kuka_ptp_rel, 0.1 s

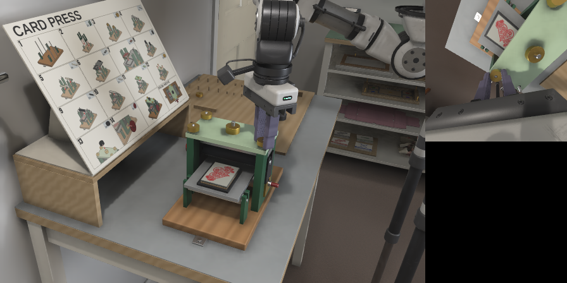R joints -6 110 -87 101 -70 89 61, 500 424 186, 0 0 -100, 72 -69 -1, 23. Torso joints 618. Base. Camera 357 1095 550, 30 -82 -48, -93 -37 4

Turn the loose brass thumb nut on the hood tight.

PTP_REL {A1 -0.07, A2 0.49, A3 -0.43, A4 -0.07, A5 0.39, A6 -0.44, A7 11.86}
GRIP(12.2)
